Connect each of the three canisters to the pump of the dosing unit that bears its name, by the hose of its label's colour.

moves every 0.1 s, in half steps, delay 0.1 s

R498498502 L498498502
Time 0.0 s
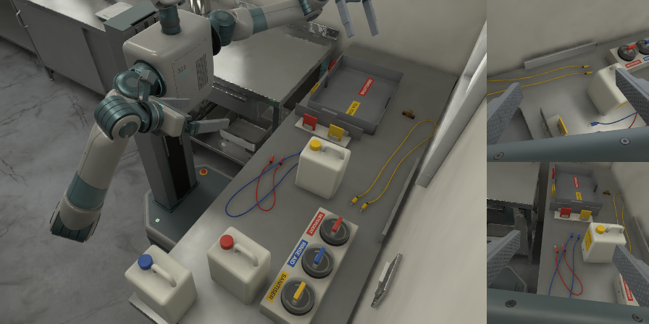C548 R478655427557551564577495436128e396692371 L604658529528564428421472445128e571680629

B500500496
B499501487
B498502473
B497504460
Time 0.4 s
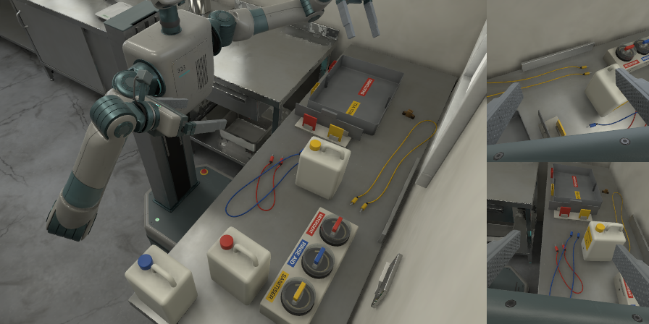C548 R473655426559551562574495433128e389691373 L603658522525564427419472448128e575680624

B496505449
B495505440
B494506432
B494506427
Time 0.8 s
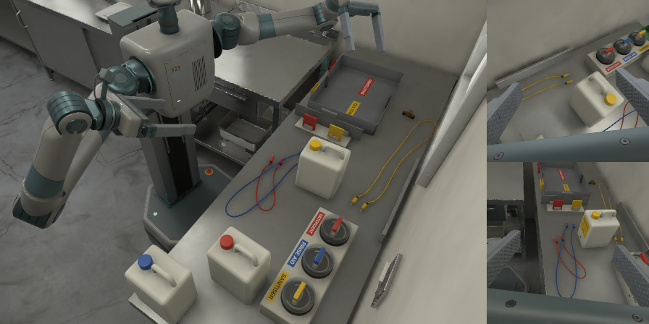C548 R453655423569551551562495421128e361691386 L598658496512564424411472463128e588680601

B494507424
B494507424
B495507426
B495506431
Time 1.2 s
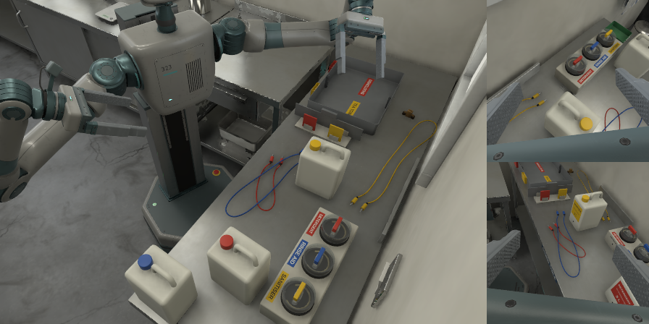C548 R427655425579551534542495410128e329692409 L584658463495564423405472483128e598680567

B495505439
B496504448
B497503460
B498502472
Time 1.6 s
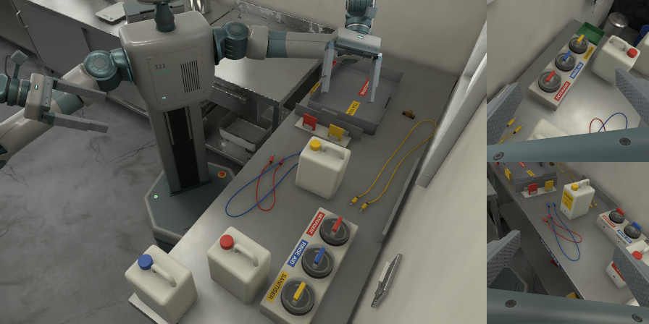C548 R409655429583551521527495404128e310691429 L570658442483564425404473499128e600680543

B499501486
hold
hold
hold
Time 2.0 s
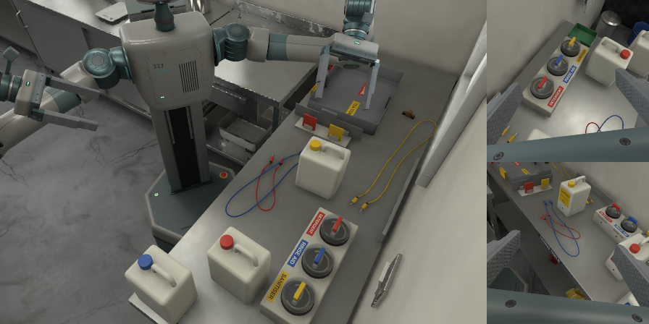C548 R406655430584551519525495403128e307692433 L568658439481564426404472501128e601680539

hold
R501500504500500500460
R522508512500500500460
R549518522500500502460
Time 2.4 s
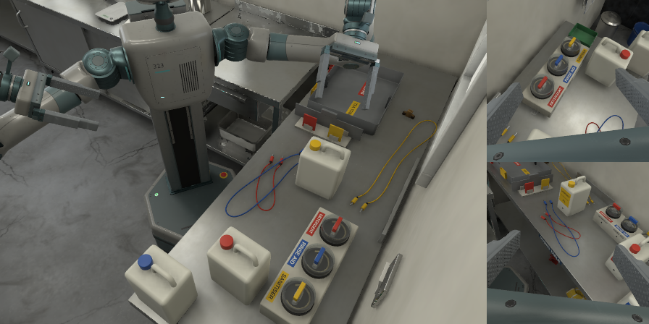C548 R407655430584551519525495403128e308692432 L568658439481564425404473501128e601680539

R578530533
R597536541500500502460
R608540545500500502460
R612542547500500502470
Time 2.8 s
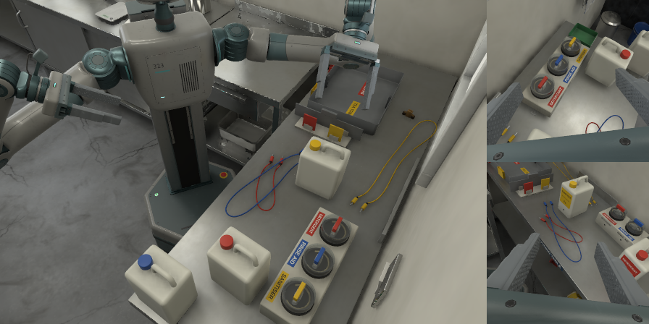C548 R423661436583553519525495403047e316692425 L568658439481564426404473501128e601680539

R611542549500500502500
R611542549502502502500
R612542547502502502500
R612542547500500502500
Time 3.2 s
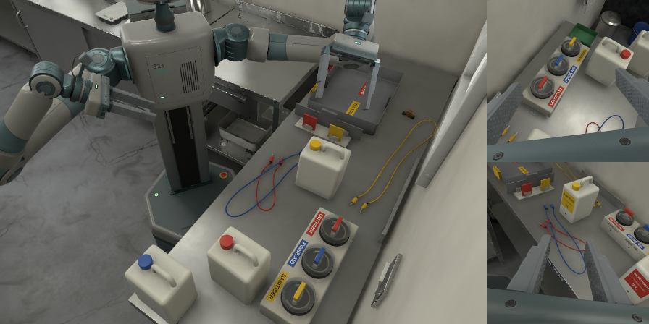C548 R443669444582555519524496403046e331692415 L568658439481564426404473501128e601680539

R612542547500500502500
R612544547499500504500
R612546547
R612548547500502502500
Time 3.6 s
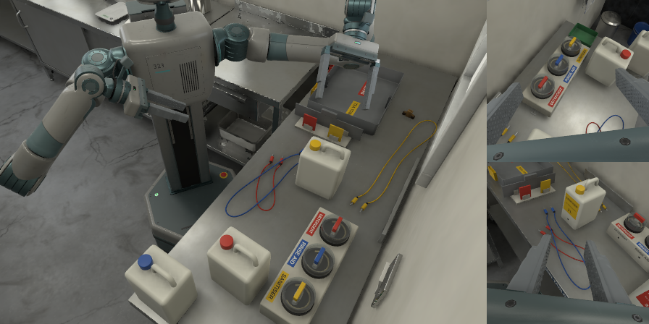C548 R464677452580557519525497403046e353692406 L568658439481564426404473501128e601680539

R610550547500502502500
R606554544500502502500
R604558544
R603564542502502502500
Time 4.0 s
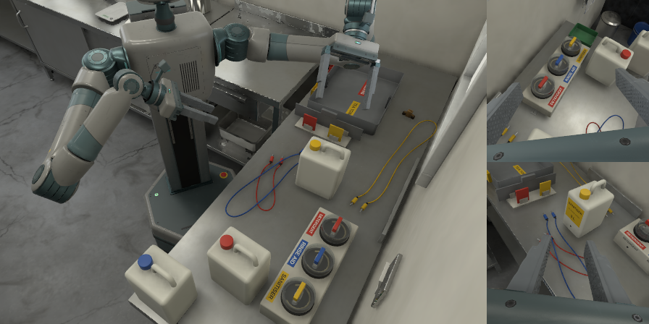C548 R483687460579558518524497403046e377696403 L568658439481564426404472501128e601680539

R601568541
R599572541499500504500
R595576540499500504500
R595578538
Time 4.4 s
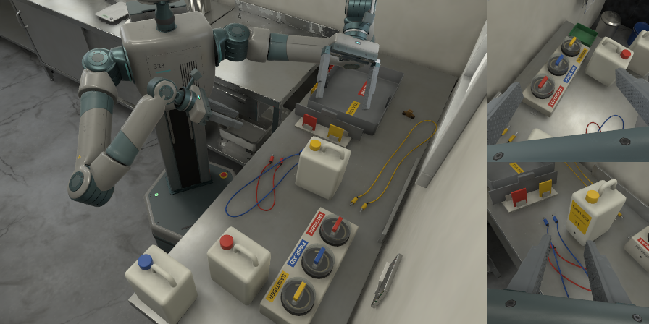C548 R502700467578560519525498403046e397705406 L568658439481564426404472501128e601680539

R593580538500502502500
R593580538500502502500
R591580538500502502500
R593582538500502502500
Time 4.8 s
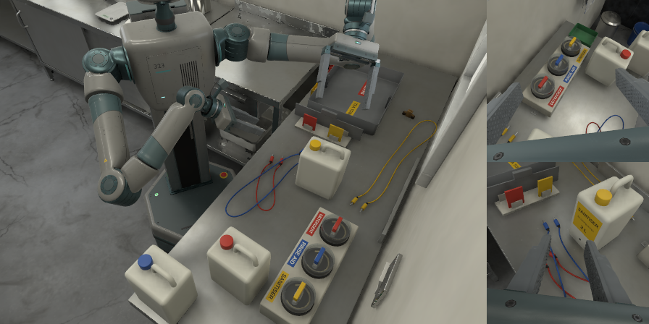C548 R519714474577561518524499403046e412715413 L568658439481564426404472501128e601680539

R593582538500502502500
R593582536500502502500e565544549
R591582536
R591582538500500502500
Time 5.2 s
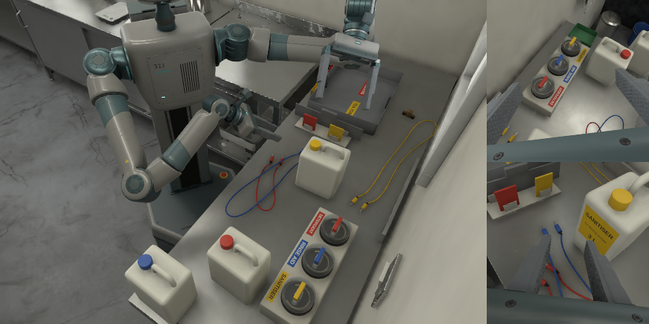C548 R536728480576562518524499403046e424724422 L568658439481564425404472501128e601680539

R591582538500500502500
R593582538499502504500
R591582536
R589582535500502502500
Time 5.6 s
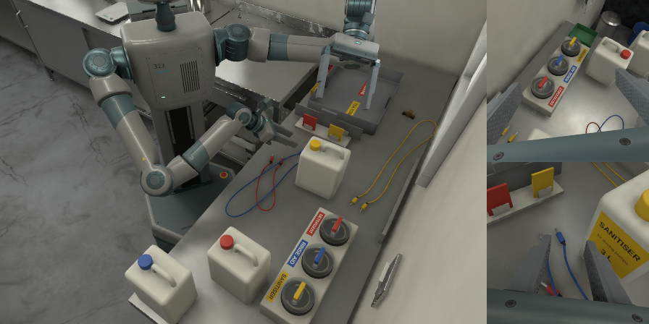C548 R553743487575564518524500403046e435730432 L568658439481564425404472501128e601680539

R576582529
R561580524
R540572515500500500500
R525560508
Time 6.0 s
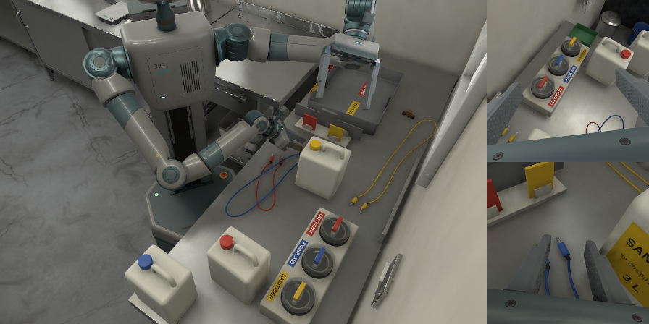C548 R565757492575564518524500403046e441735441 L568658439481564425404472501128e601680539

R512538502
hold
hold
hold
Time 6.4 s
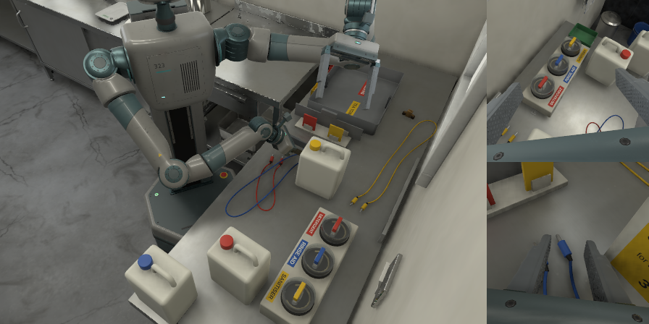C548 R567762492575564518524500403046e441737443 L568658439481564425404472501128e600680539

hold
hold
R496496501
hold
R496496501
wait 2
R508518503500500500493
R519538507
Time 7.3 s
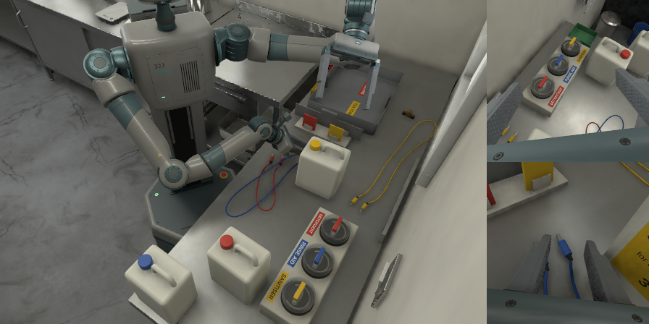C548 R566762492575564518524500403046e441737444 L568658439481564425404472501128e600680539

R523548510502500500500
R521540508
R512524504
hold
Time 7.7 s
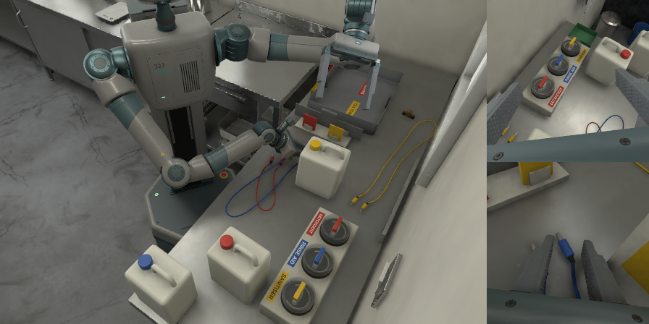C548 R571770493574564519524501403039e443740447 L568658439481564425404472501128e601680539

hold
R498502502500500502461
hold
hold
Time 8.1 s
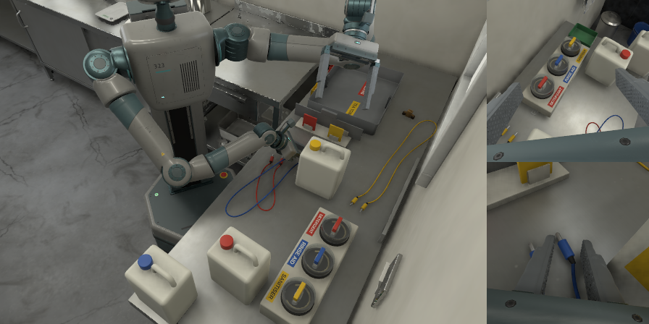C548 R571770493574564518524500403013e443739448 L568658439481564425404472501128e601680539

hold
R498502502500500500500
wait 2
R492474501e504484488
R480446501e502476478
